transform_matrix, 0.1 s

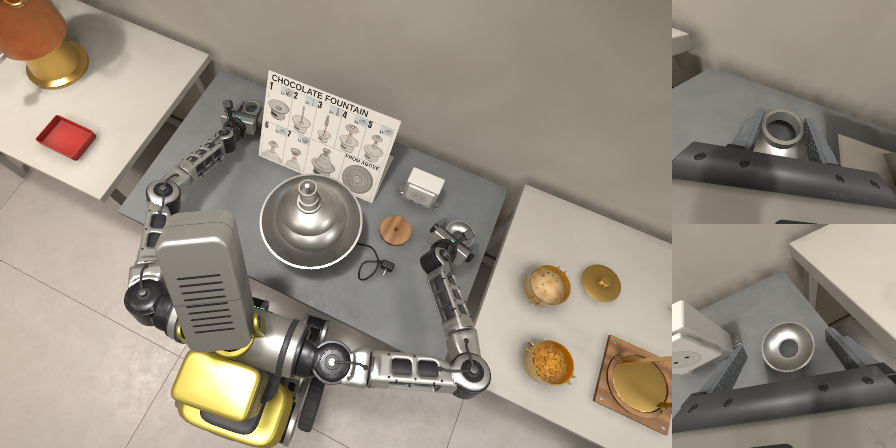R 516 -472 86, 71 -34 -62, -43 -90 0, 110. L 778 303 45, 93 4 -37, 4 -100 0, 53. Base. Camera 4 -233 1263, 34 10 -93, 30 -95 1
right matrix: 0.557 -0.433 0.709 0.516 -0.267 -0.901 -0.341 -0.472 0.787 0.001 -0.617 0.086; gripper: 0.110
left matrix: 0.373 0.039 0.927 0.778 0.012 -0.999 0.037 0.303 0.928 -0.003 -0.373 0.045; gripper: 0.053
base: 0.000 0.000 0.000

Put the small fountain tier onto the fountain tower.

right matrix: 0.556 -0.433 0.709 0.516 -0.267 -0.901 -0.341 -0.472 0.787 0.001 -0.617 0.086
left matrix: 0.372 0.040 0.927 0.778 0.011 -0.999 0.038 0.303 0.928 -0.004 -0.372 0.058; gripper: 0.043
